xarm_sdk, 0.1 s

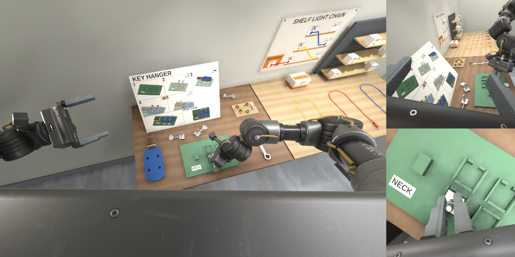R 365 -88 45, 19 32 -93, 86 -51 0, 10. L 379 296 356, 47 -88 -7, -83 -41 -39, 110. Base. Camera 116 1 744, 50 0 -87, 1 -100 0
right.set_servo_cartesian([365.5, -87.5, 44.7, -179.9, -21.7, 59.6])
right.set_gripper_position(80)
left.set_servo_cartesian([379.0, 295.9, 355.6, -100.1, -66.6, -142.8])
left.set_gripper_position(850)
base.move(0.0, 0.0, 0.0)

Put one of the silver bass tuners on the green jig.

right.set_servo_cartesian([365.5, -87.4, 42.6, -180.0, -21.7, 59.6])
right.set_gripper_position(250)
left.set_servo_cartesian([379.1, 295.7, 355.7, -100.1, -66.6, -142.7])
